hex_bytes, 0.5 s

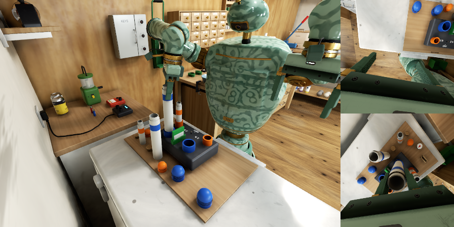R -20 254 607, -17 98 -3, -14 0 99, 39. L 330 206 398, -8 100 -5, -54 -1 84, 110. Camera 516, -2 49 87, 100 4 0

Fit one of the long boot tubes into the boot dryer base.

7CA7FD922800800800FFE800800800800800800000
